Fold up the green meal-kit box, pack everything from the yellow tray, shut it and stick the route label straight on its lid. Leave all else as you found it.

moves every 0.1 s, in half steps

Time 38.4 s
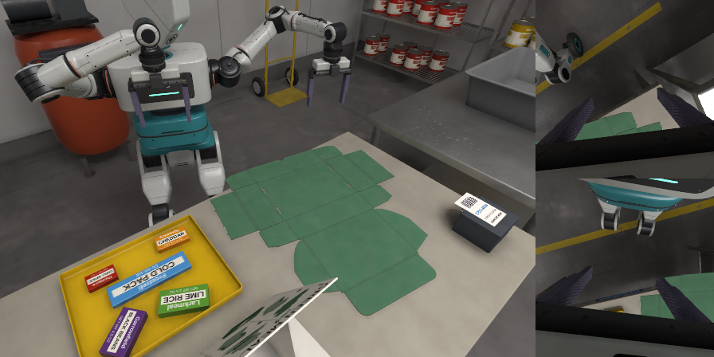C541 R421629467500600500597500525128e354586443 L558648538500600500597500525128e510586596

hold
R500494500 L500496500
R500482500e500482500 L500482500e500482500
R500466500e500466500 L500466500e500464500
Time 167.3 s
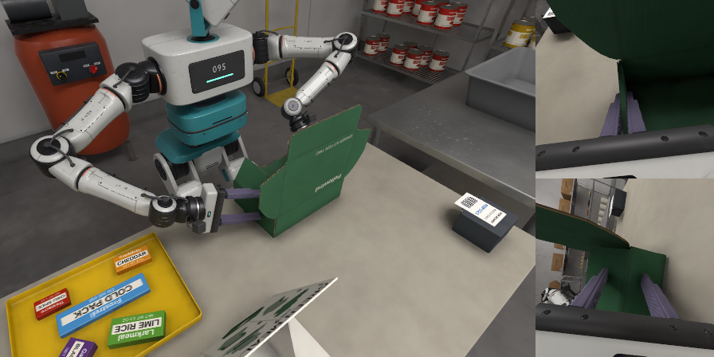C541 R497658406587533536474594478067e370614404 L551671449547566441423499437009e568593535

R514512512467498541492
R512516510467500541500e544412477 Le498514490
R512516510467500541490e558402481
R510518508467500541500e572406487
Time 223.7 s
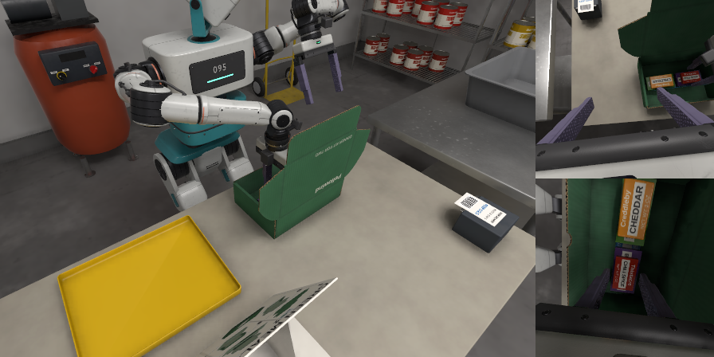C541 R506662427500600500564500423059e435580408 L546614483530589465423500436128e561568571

R486382496498514496500
R472400493498528492513
R456426487500542486500
R448448483500550484510
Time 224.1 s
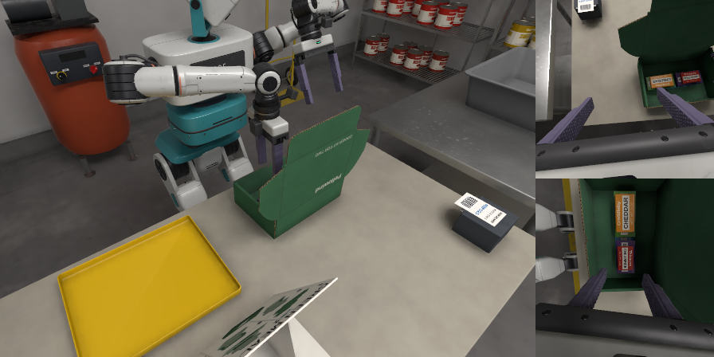C541 R500640425507600498546495412072e423568407 L546614483530589465423500436128e561568571

R446460483498552482500
R446464481498552482509
R446464481498554484500
R446466481500554484509e420480507
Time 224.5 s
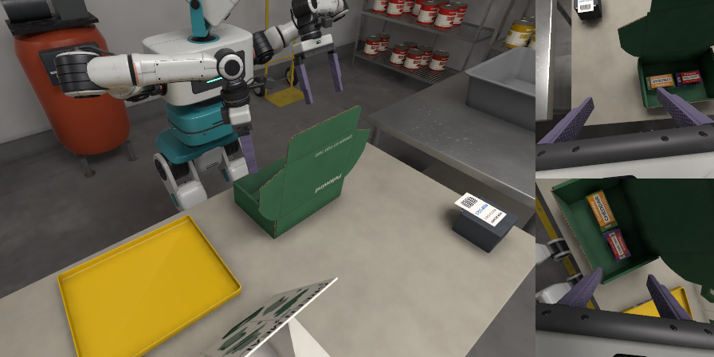C541 R488631421519598491506490401091e403564406 L546614483530589465423500436128e561568572

R446466479498552484500
R444464479498552484510
R442464481498552484500
R444464479498552482509
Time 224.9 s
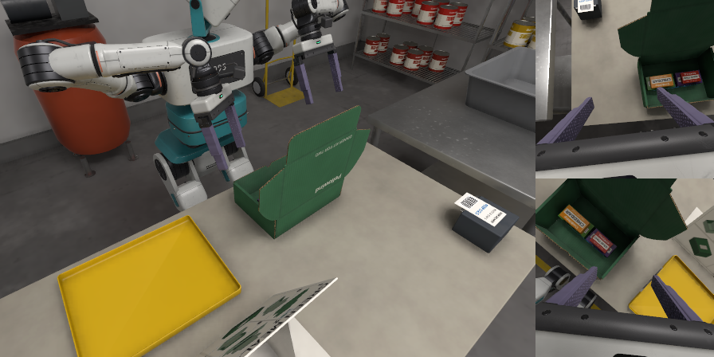C541 R476623416527594480465491407110e385562408 L546614483530589465423500436128e561568572

R444464479498554482500
R442464479500554484509
R442464479498552484500e446502521
R456472483498540488500e462500517
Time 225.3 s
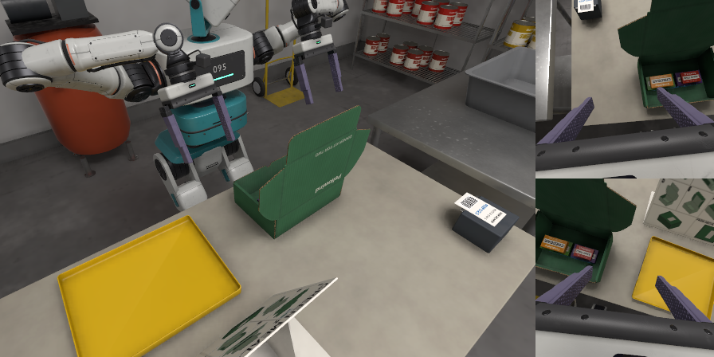C541 R464616412530590469433497426128e371563412 L546614483530589465423500436128e561568572

R480486494500518496500e486498508
R496498498500504500500
hold
hold
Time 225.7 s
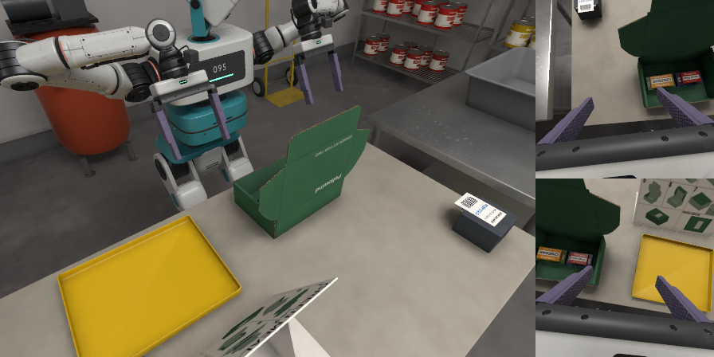C541 R460613411529589465424500436128e369563413 L546614483530589465423500436128e561568571

B495500499
B483500498
B468500496
R496498506500500500500 L496496504500500500500 B457500494
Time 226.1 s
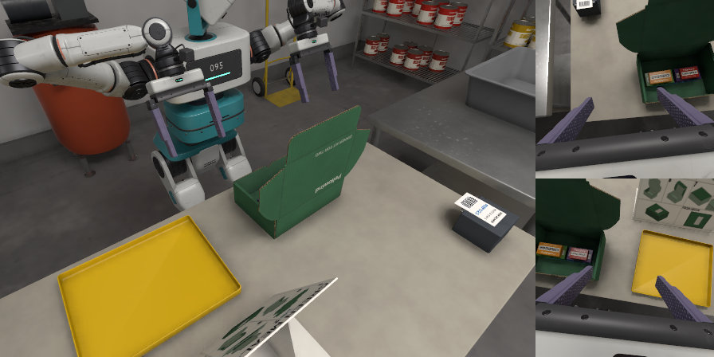C541 R457614414529589465423500436128e364563419 L543614486529589465423500436128e556568576

R498498504 B454500494
B461500495
B474500496
hold
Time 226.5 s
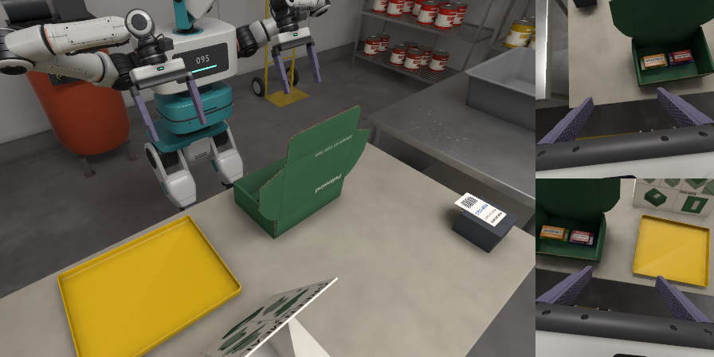C541 R442613430528589464422500437128e351563434 L529613499529589464422500438128e546568587

hold
R508504490500498500487 L508504490500502500487 B500500500
R537504465500482496500 L533504465496518500500
R567506439500466490474 L559506435490532502474
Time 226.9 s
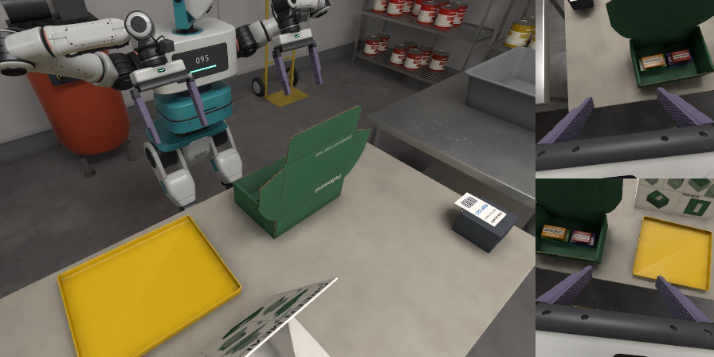C541 R445614426531589466426500433128e351565433 L532614496527588462418500443128e547570587

R584512420498460488500 L578514417488538502500
R586514418498458488482e522524478 L580514417488540500464e512528492
R581510421498458488500e530520479 L575508421488540500500
R581508421496460486487e540520477 L574508419486540500487
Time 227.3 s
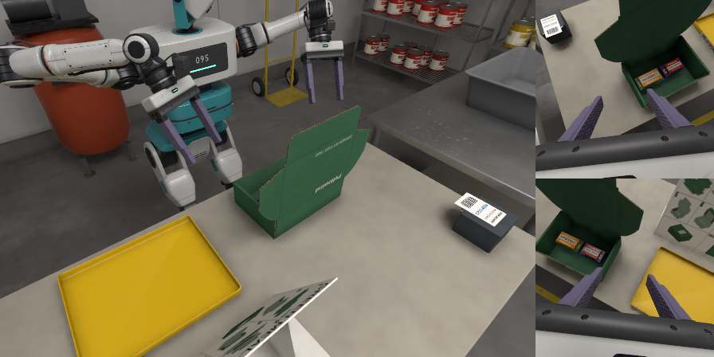C541 R461616411546586477447505415089e357570427 L547616480514586450406495466089e550576585

R584510420498460486500 L576510417486540500500
R581510421498458486487 L574508419486538500487
R579510423496460486500 L571508421486538500500
R575508427496462488487 L569508425488538500487
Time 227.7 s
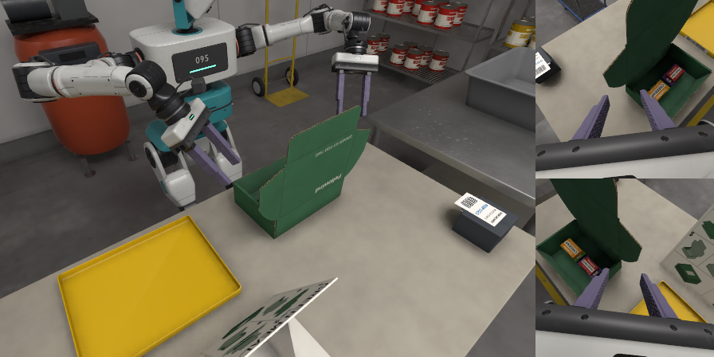C541 R481619391559580495481508402063e372576421 L565618460494580440400492500063e553581572

R565506439498468490500 L559508437490532500500
R553506451498474490500 L547506449490524500500
R547504457498476490500 L541502455492520500500
R539504465498482492500 L533502463494518500500
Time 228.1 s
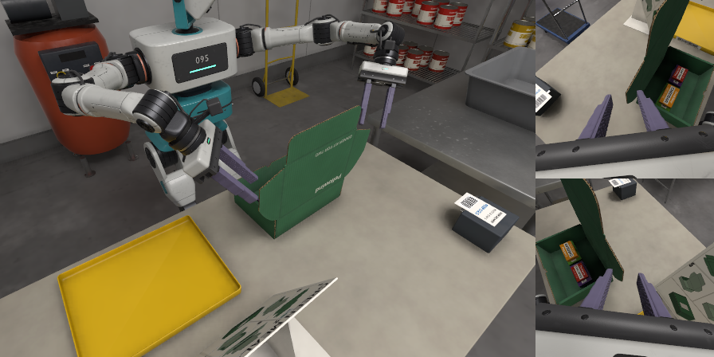C541 R494620379564576509504508400050e392583419 L577620448480576438403492522050e551585552

R520504482498492496500 L514504478
L502500494
hold
hold
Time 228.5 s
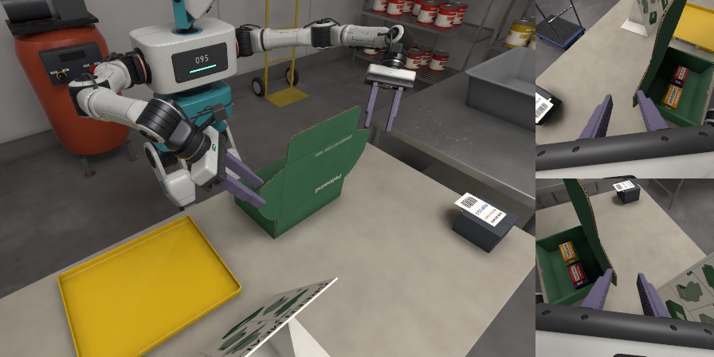C541 R496620377565575510508507401050e397584420 L579620446477575438404493526050e550585546

R512514512498498502503 L484514492500502498503
R521526528496496504497 L466524485500504496497
R523530536496494504500 L462528483502504494500
R519528534496496502464 L464528485502504494468
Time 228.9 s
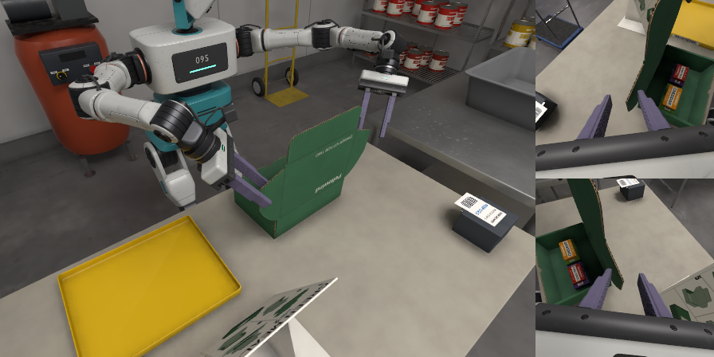C541 R499624381564576510510505401053e397585420 L574624444478576439404495528053e551587548

R505516528498498504500 L470516497502504496500
R492504522500500504477 L480504512504502498469
R490500524498500504500 L482500518e504486522
R486504516 L486504518504498498500e504488526
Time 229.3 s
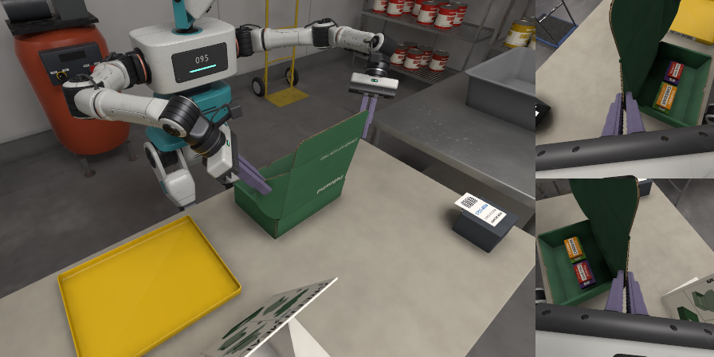C541 R499626388562578510512503401006e394584419 L567626444478578441405497530006e551586552

R490504520498500504500e482488500 L482504516504498496500
R494502522498500504500e486484502 L480502512504500496500
R498500516 L486500506502500498495
R502498508500500500495
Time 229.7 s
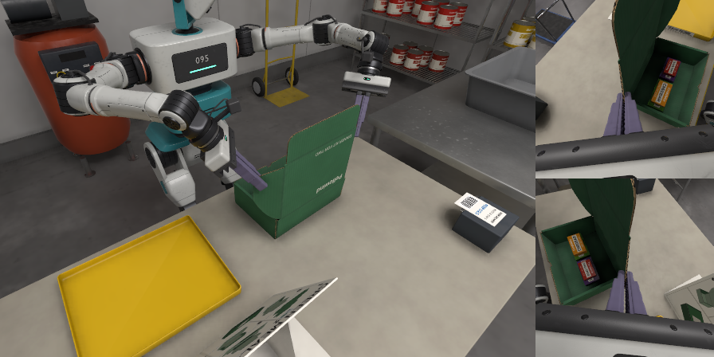C541 R497627392560579509512502401004e390582419 L564627447480580443405498530003e552584556

hold
hold
hold
R500500500500500500500
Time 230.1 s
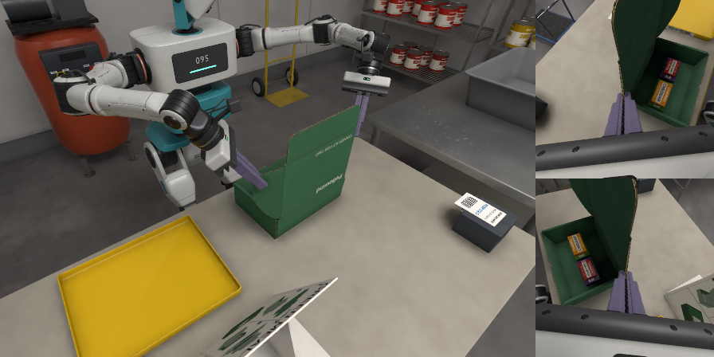C541 R498627392560580509512502401002e390582419 L564627447481580443405498530002e552584556

hold
hold
R500500508500518504500 L492498502502482500500
R500500514500536506500 L486498502504464500500
R500500518500540508500 L482500504506460498500
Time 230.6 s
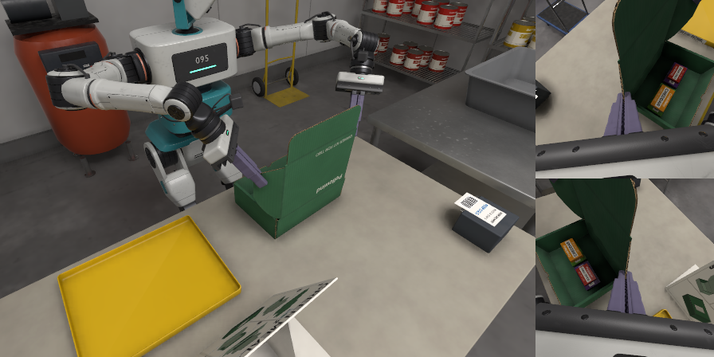C541 R498627394560580500498502400002e387579420 L562627447489580441401498516002e552582559

R502500516500540510500 L482500502508460498500
R502500516500540510500 L484500502510462498500
R502502518500538510500 L484502500510462498500
R504502516502538512500 L484502500510462498500
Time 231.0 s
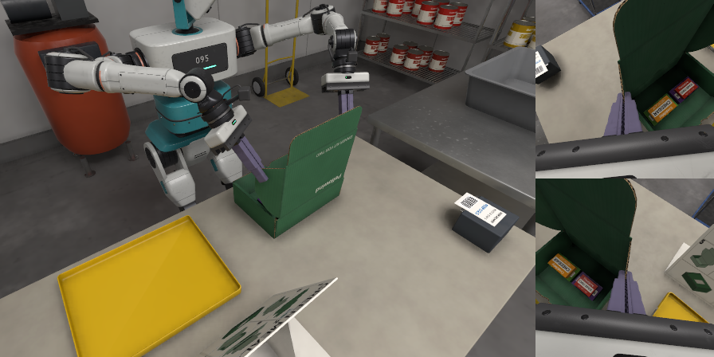C541 R499626398553583481463503407002e388571423 L558626447509583444402498480002e551576560

R506502516502540512500 L484502500512460500500
R506504516502540512500 L484504498512460500500
R506506516502540510500e550462527 L482504498510462500500e475462456
R504506516502540508500e551466529 L482506498510462500500
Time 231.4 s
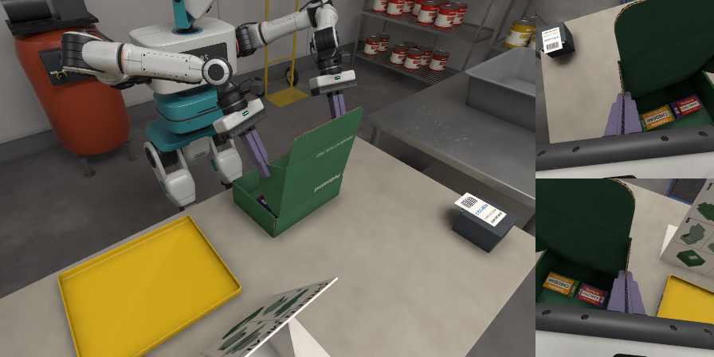C541 R501626401541585467435501424002e397562428 L555626446525585453413499451002e547569553

R504508518502540506500e551474529 L480508498508460500500
R504510520502540504500 L480510500506460500500
R500514522502538502500 L478514504502462502500
R479530538500522496500 L465530527496478500500
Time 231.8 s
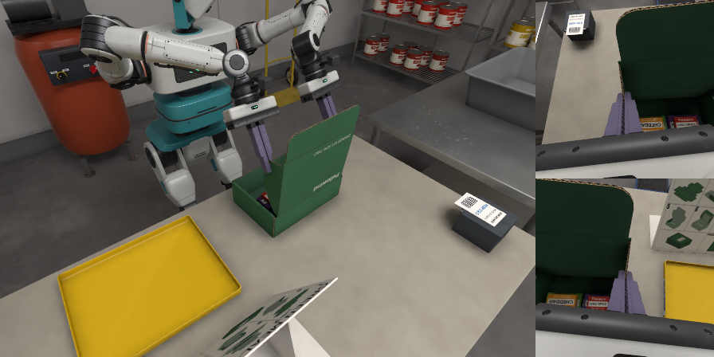C541 R502626405531584455418500443002e407556435 L551626445538584461429500430002e541563545

R457550555496506490500 L453550553490496500500
R449570559496498488500 L451572561488504500500
R455582551496496490500 L457584553488504500500
R461594543496496492500e491536472 L465596545490506498500
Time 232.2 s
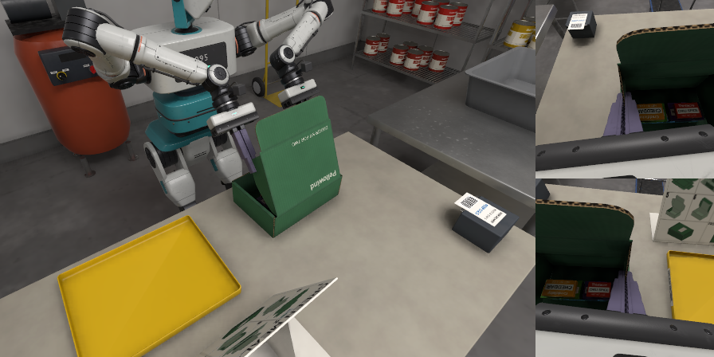C541 R492636417540575448418504443002e400553435 L541636457545575451429496430003e545564554

R469596533494494494500e503552466 L473598538494508498500
R482566518498496498500 L486568522498506500500
R494530506
R498516500508500506500 L498518502
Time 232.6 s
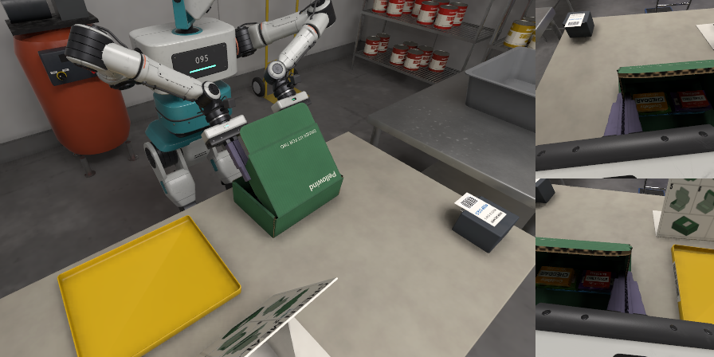C541 R488647421546569445420505440002e400560430 L537647462547568444426496432002e547570554

hold
L500516502
L500516502508502508524
hold
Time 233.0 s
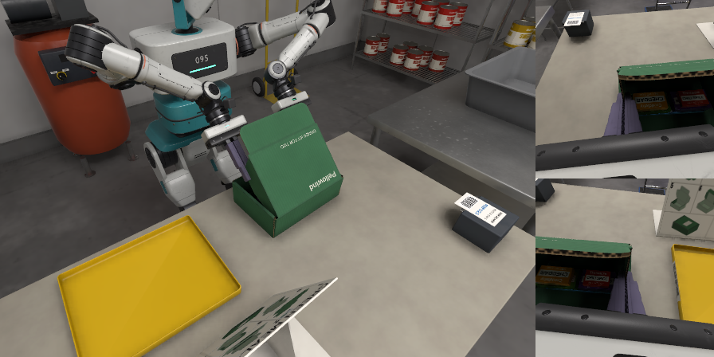C541 R488648421546570445420505440002e400560430 L537647462547569444426496433002e547570554

hold
hold
hold
hold
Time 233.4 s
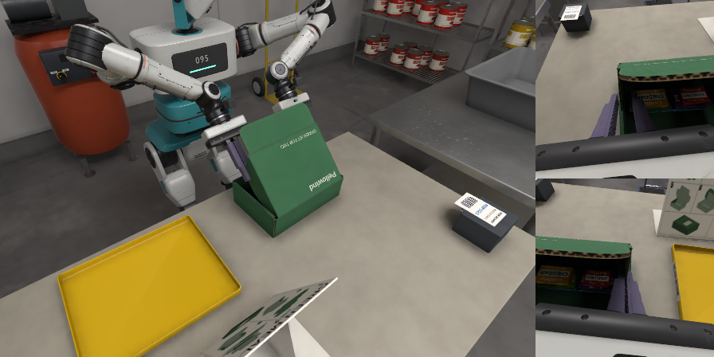C541 R488648421546570445420505440002e400560430 L537649462544572446426495433026e547570554

L498496502502500502500
L488478518506502504500e494476516
L475458536512504504500e489460532
L469452539510504504500e487464534
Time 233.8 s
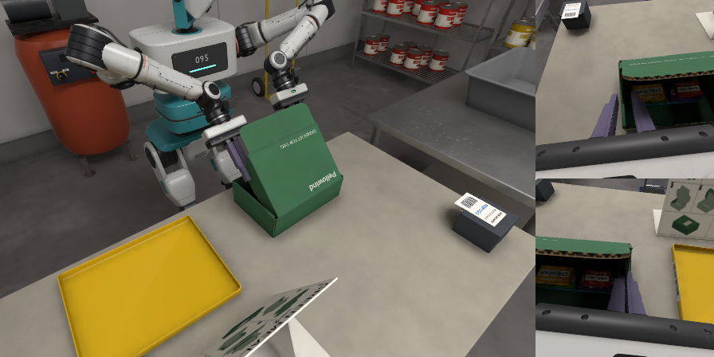C541 R488648421546570445420505440002e400560430 L533642467542575449425497434026e546566558

L473458538506502504500
L497470540504500502500
L521484540504500506504
L527494529501498530500
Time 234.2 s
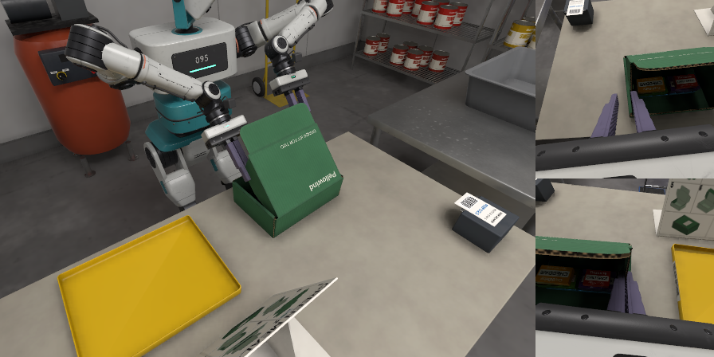C541 R488648421546570445420505440002e400560430 L533636475539578451425496434026e546564569

L522494516497498554509
L518492510493498562500
L516490506493498564512
L512488502493498566500
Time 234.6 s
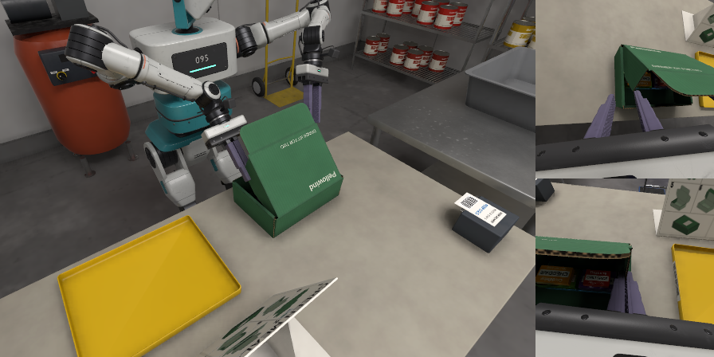C541 R488648421546570445420505440002e400560430 L538634479497585447438457434039e549577587

L508486500493498566503
L502484498493498564500
L500482496493498564504
L498480494495498564500e506520492
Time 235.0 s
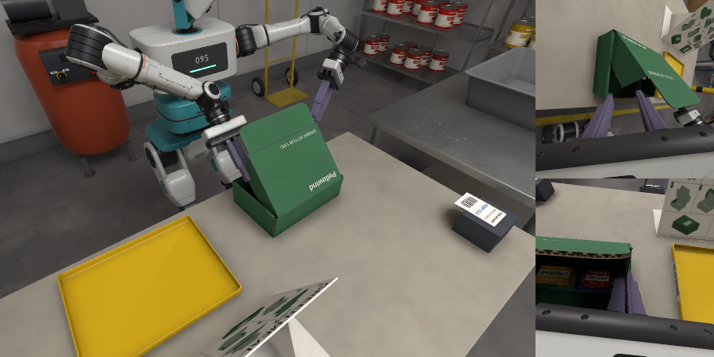C541 R488648421546570445420505440002e400560430 L538631478463573443464432436046e551585591

L498478490493498566503
L498476488493498566500
L498474490493498564504
L498472488493498564500
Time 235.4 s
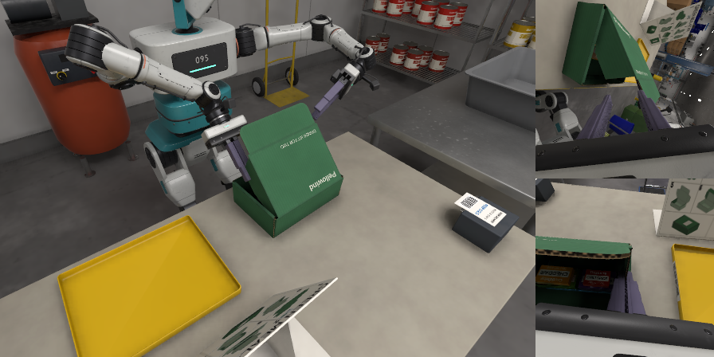C541 R488648421546570445420505440002e400560430 L538625477434544439503420440053e553591586

L500472488493498566503
L502472488493498566500
L500474484493498560500
L482484474495498536500
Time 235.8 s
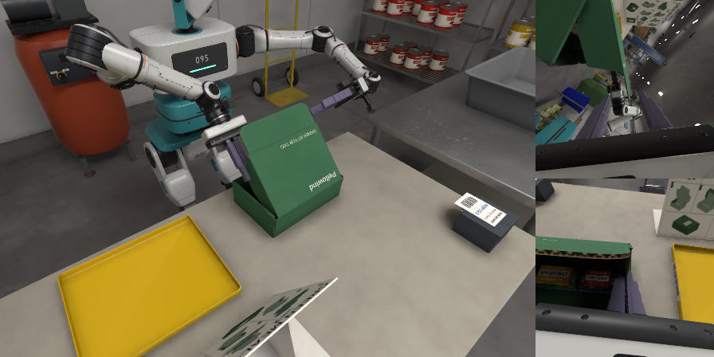C541 R488648421546570445420505440002e400560430 L538619473423502436544430444056e554599580

L461494463500498512500e502502486
L451500459e504494484
L455502463500500500460e502496482
L474502478500500500460
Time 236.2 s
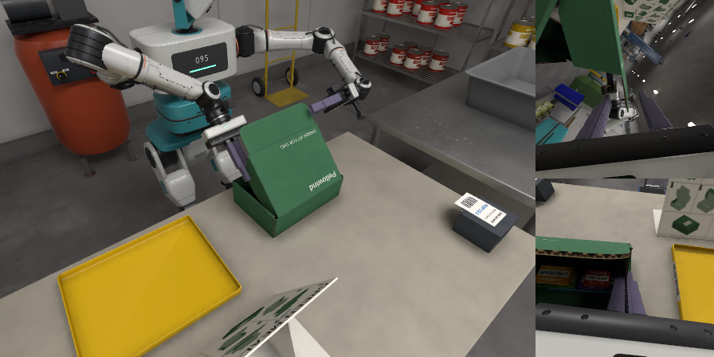C541 R488648421546570445420505440002e400560430 L529618466423500436546431445056e555600576

L492502492500500500460
L500502498500500500460
L502502500500500500474
hold
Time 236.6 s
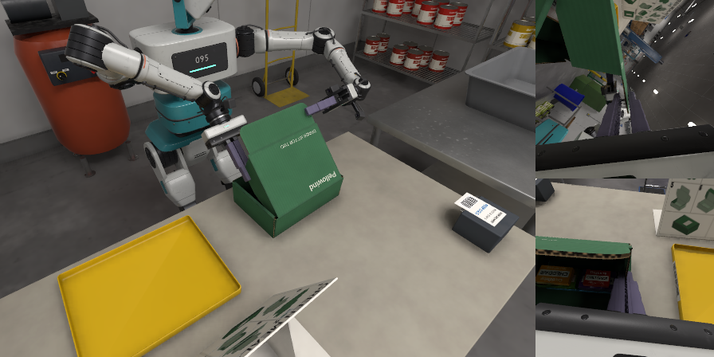C541 R488648421546570445420505440002e400560430 L528618465423500436546430445016e555600576

hold
hold
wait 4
R500510498506500504524
hold
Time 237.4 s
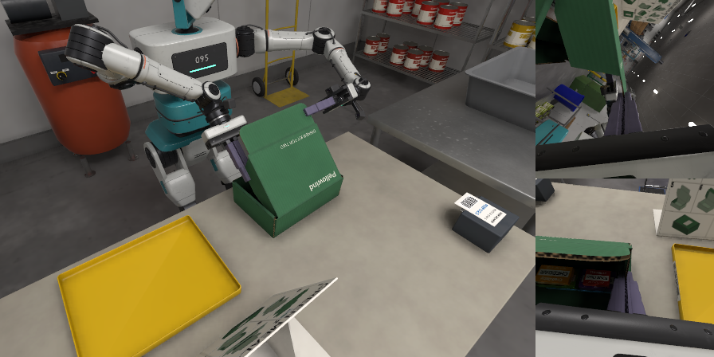C541 R488648421546570445420505440002e400560430 L528618465423500436546430445002e555600576

hold
hold
R502502500
hold
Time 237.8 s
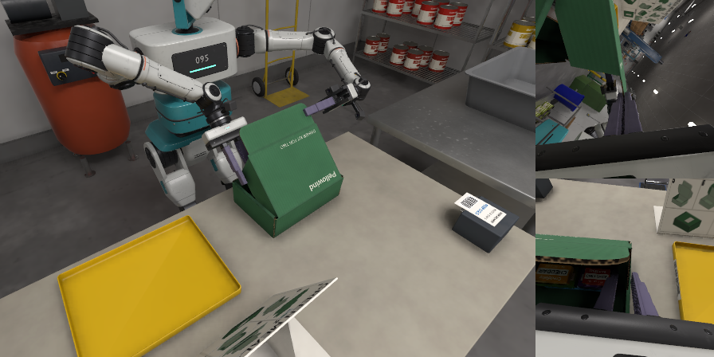C541 R488649421545572447420505440026e400560430 L528618465423500436546430445002e555600576

R492488510502498504500
R476466526506496510500
R465452535506496510500
R467452537506498506500
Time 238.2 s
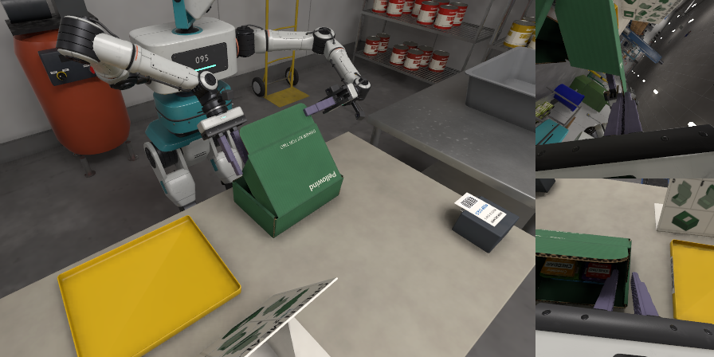C541 R483642426542575450421503438026e395555432 L528618465423500436546430445002e555600576

R466462523504500504500e462472515 L498506502492500492500
R458476497e450486507 L494516506474500478500
R458480481502494508503e440496499 L490524510463500467500
R470468479502482518500 L490528512459500465500
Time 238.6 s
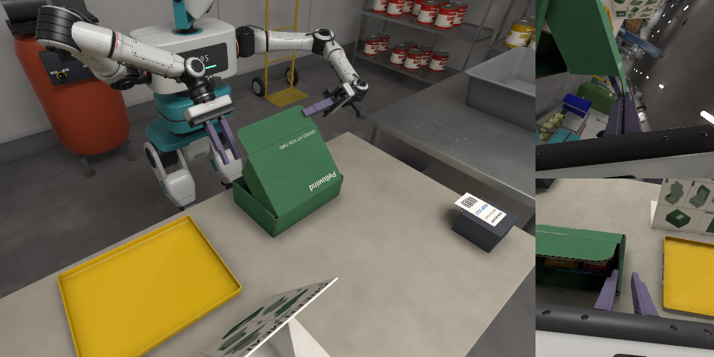C541 R474636427541578452423501437026e384552434 L526621467423500436535416458002e554602578

R480458484500474522507 L492528510457500463500
R482456486500470524500 L494526508457498463500
R480456484500470524503 L496526506457498463500
R480454486500470524500 L498524504455498463500
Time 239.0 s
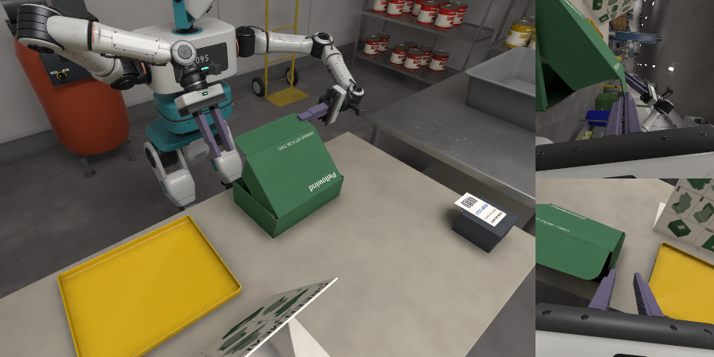C541 R470626424536585461439489421036e374551434 L524627469423500436511401487002e554606580

R484458488500470524503 L498526502455500463500
R490464492500470524500 L500526502457500463500e498510502
R500472498500470522503 L500528502457500463500
R512480508500468520500 L502528500457500463500
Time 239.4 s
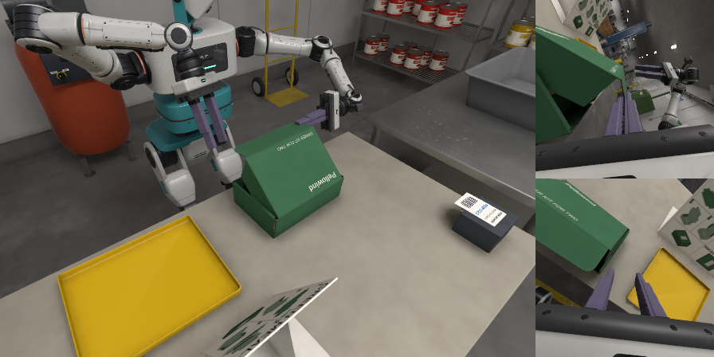C541 R468617422529590468462481410042e374551435 L524632469423500436483404521002e554609580

R524492516500466518500 L502528498459500465500
R534502525500466516500 L502528498459500465500
R537506529500466514505e548494503 L502526498457500463500
R539508531500466512500 L504524496457500463500
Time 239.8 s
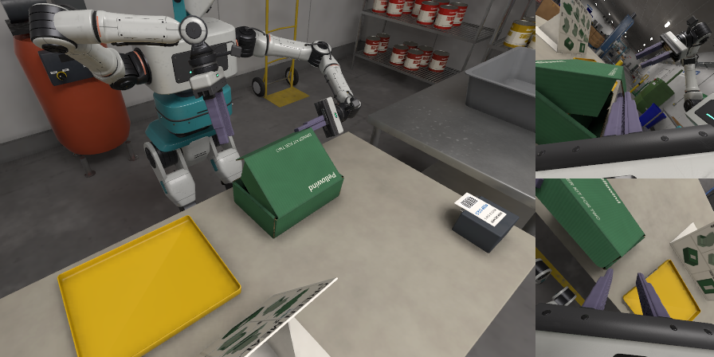C541 R474617427524594475490477403047e383550434 L524638469423500436459423549002e553614579

R541508531500466512500 L506522494457500465500
R541508531502466514500 L506522494457500465500
R541508531502466514504 L502514498478498482500
R539508531500466512500 L494500506514498510500e502488510
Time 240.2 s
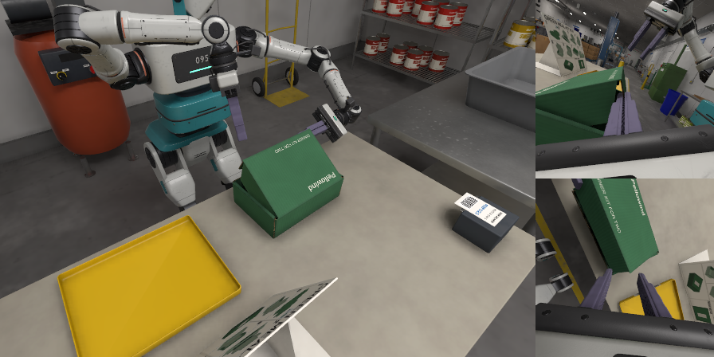C541 R484618434520596482518479404051e396551435 L525643468423500436445448566002e552618578

R537508533500464512500 L490490512539500533500
R539508531502464512500 L490482514549500543500
R541508531502466514505 L490480514553500545500
R543510533502468514500 L492478512553500545500
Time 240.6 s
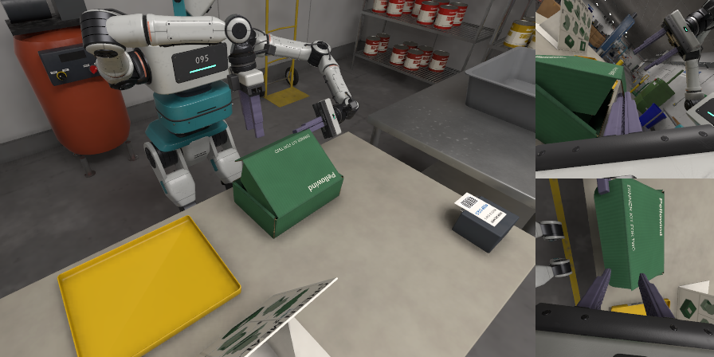C541 R491620440515598487542482411056e409554437 L523640470423500436462419545002e553613581

R547514537500472510500 L494482508543500537516
R547518537500476508500 L498490504524500520500
R547522537500484506500e555512529 L502496504508500508500
R547526537500492502500e549510531 L506500506
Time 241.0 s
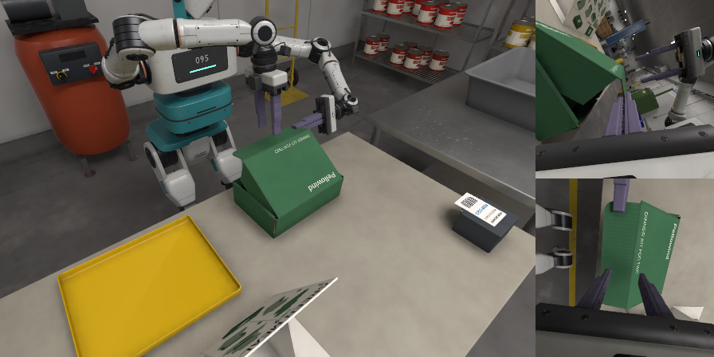C541 R501623448508599490561487422056e423558443 L522637472423500436482404521002e553611582

R545526537500496500500 L520500516
R543528537 L535500531e500490512
R533522529 L539508529490498488492
R516510512 L532524513471496469500
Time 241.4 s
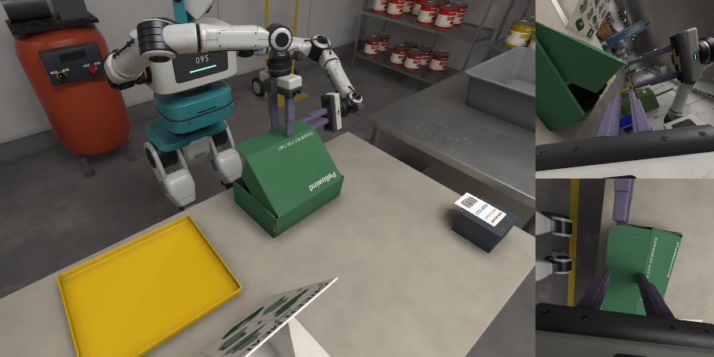C541 R511629457507599490563488424056e433561449 L527637476423500436482404522018e553610585

L520532498457494459491
L514530492453492455500
L512528490453492453500
L512528488453492451500
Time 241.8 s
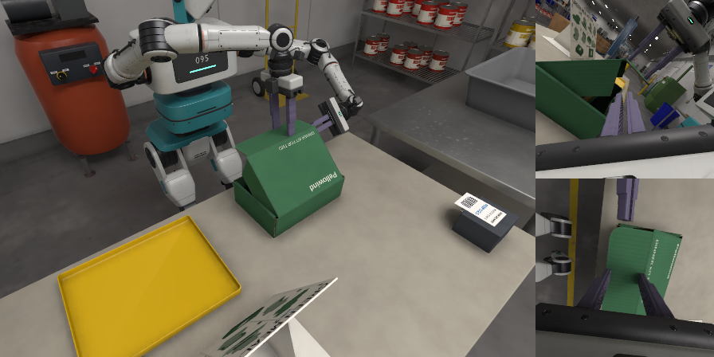C541 R512630457508599490563487424056e433561449 L532644476428503431449431551008e552614586

L512528488453492453492
L512528490453492453500e496516500
L510528490453492453500e496516498
L512526488453492453500
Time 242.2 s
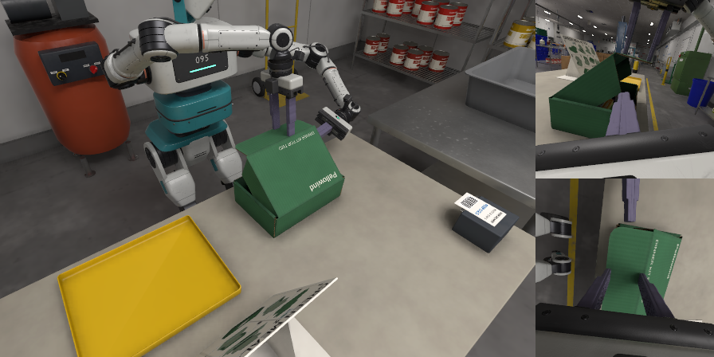C541 R512630457508599490563487424056e433561449 L535650474433502426428476565000e551618586

L510520492463494463500
L504510496482496482500
hold
hold
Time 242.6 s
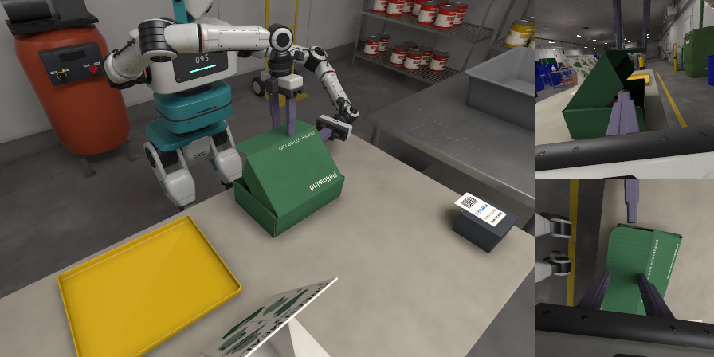C541 R512630457508599490563487424056e433561449 L536653472435500424424501565000e550621585

hold
R512498490508500506500 L498508496
R524492480516500514500 L496514494
R526494480518500514500 L496520492500502500500
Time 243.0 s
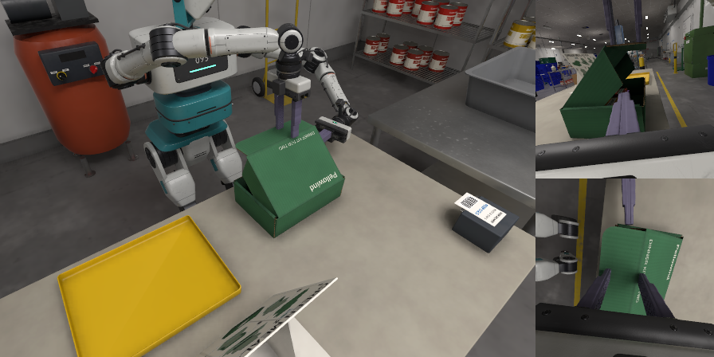C541 R515629455503600496563495423056e438565452 L535654472435500424424500565000e550622585

R514504492510500508500 L496520496
R504512498500500500500 L496520498
R500518500484500488500 L498516500502500500500
R500522502472502479500
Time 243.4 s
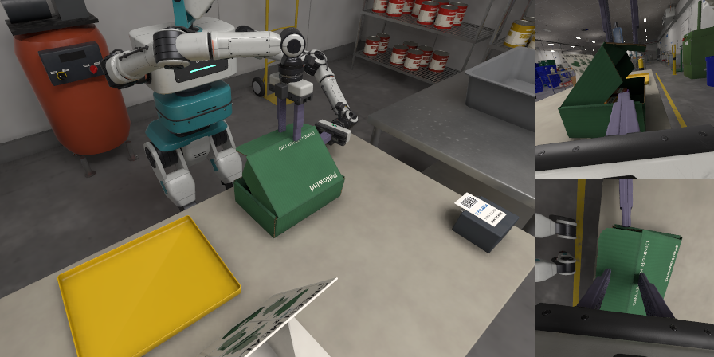C541 R517632454505600493563491423056e440567452 L535656471435498424424501565000e550624582

R498526502470502475500
R500528500468500473500
R502530496470498475500
R504530494476500480500
